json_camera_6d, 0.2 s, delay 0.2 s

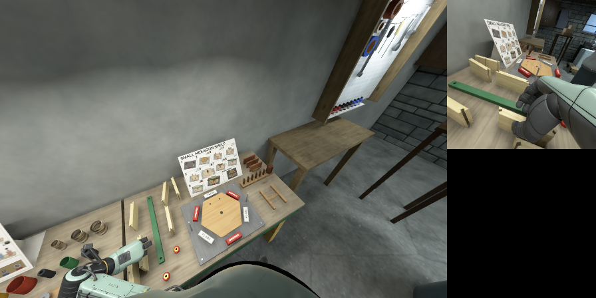R -416 477 730, -18 44 88, 89 -31 34, 30, tips 20 31 148, 30 81 150, 8 81 150, -13 48 80. Base. Head 28 42. Camera 939, 0 -74 -67
{"arm": {"position": [-0.416, 0.477, 0.730], "rotation": [-0.419, -0.845, 0.333, 0.889, -0.308, 0.338], "gripper": 0.030, "thumb": [0.020, 0.031, 0.148], "index": [0.030, 0.081, 0.150], "middle": [0.008, 0.081, 0.150], "ring": [-0.013, 0.048, 0.080]}, "base": [0.000, 0.000, 0.000], "head": [0.482, 0.733]}

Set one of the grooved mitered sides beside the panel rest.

{"arm": {"position": [-0.415, 0.493, 0.743], "rotation": [-0.420, -0.844, 0.332, 0.888, -0.306, 0.344], "gripper": 0.009, "thumb": [0.020, 0.043, 0.148], "index": [0.030, 0.071, 0.150], "middle": [0.008, 0.071, 0.150], "ring": [-0.013, 0.048, 0.080]}, "base": [0.000, 0.000, 0.000], "head": [0.482, 0.733]}
